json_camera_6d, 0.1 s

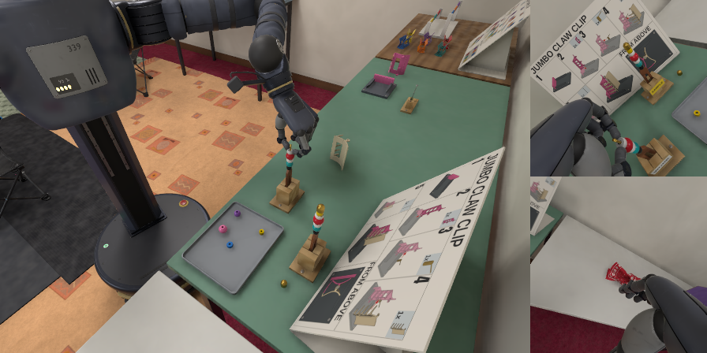R -455 22 270, 1 71 70, 63 54 -56, 96, tips 15 -12 123, 21 106 124, 4 106 125, -13 107 122, -28 104 102. L 64 -57 655, 1 71 70, -68 -51 53, 4, tips 18 -32 107, 18 -58 109, 6 -45 63, -10 -43 56, -22 -42 51. Base. Camera 584, -1 -71 -70
{"right": {"position": [-0.455, 0.022, 0.270], "rotation": [0.774, -0.453, 0.442, 0.633, 0.540, -0.555], "gripper": 0.096, "thumb": [0.015, -0.012, 0.123], "index": [0.021, 0.106, 0.124], "middle": [0.004, 0.106, 0.125], "ring": [-0.013, 0.107, 0.122], "little": [-0.028, 0.104, 0.102]}, "left": {"position": [0.064, -0.057, 0.655], "rotation": [-0.737, 0.483, -0.474, -0.676, -0.512, 0.529], "gripper": 0.004, "thumb": [0.018, -0.032, 0.107], "index": [0.018, -0.058, 0.109], "middle": [0.006, -0.045, 0.063], "ring": [-0.010, -0.043, 0.056], "little": [-0.022, -0.042, 0.051]}, "base": [0.000, 0.000, 0.000]}

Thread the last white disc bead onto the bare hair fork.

{"right": {"position": [-0.455, 0.022, 0.270], "rotation": [0.774, -0.453, 0.442, 0.633, 0.540, -0.555], "gripper": 0.096, "thumb": [0.015, -0.012, 0.123], "index": [0.021, 0.106, 0.124], "middle": [0.004, 0.106, 0.125], "ring": [-0.013, 0.107, 0.122], "little": [-0.028, 0.104, 0.102]}, "left": {"position": [0.064, -0.064, 0.648], "rotation": [-0.737, 0.482, -0.474, -0.676, -0.512, 0.529], "gripper": 0.010, "thumb": [0.018, -0.028, 0.106], "index": [0.017, -0.063, 0.108], "middle": [0.006, -0.045, 0.063], "ring": [-0.010, -0.044, 0.055], "little": [-0.022, -0.042, 0.051]}, "base": [0.000, 0.000, 0.000]}
